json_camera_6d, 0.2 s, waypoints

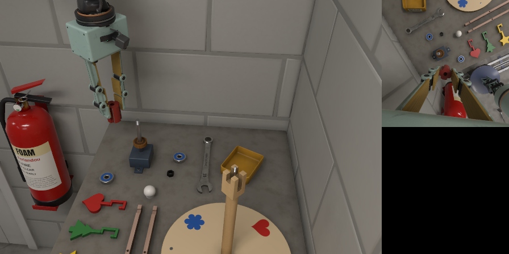R -214 -61 978, 2 78 62, -65 48 -59, 39. Base. Camera 756, 0 -78 -62
{"arm": {"position": [-0.214, -0.061, 0.978], "rotation": [0.757, 0.395, -0.520, -0.653, 0.479, -0.587], "gripper": 0.039}, "base": [0.000, 0.000, 0.000]}

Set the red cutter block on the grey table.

{"arm": {"position": [-0.238, -0.035, 1.004], "rotation": [0.758, 0.405, -0.511, -0.652, 0.471, -0.594], "gripper": 0.029}, "base": [0.000, 0.000, 0.000]}
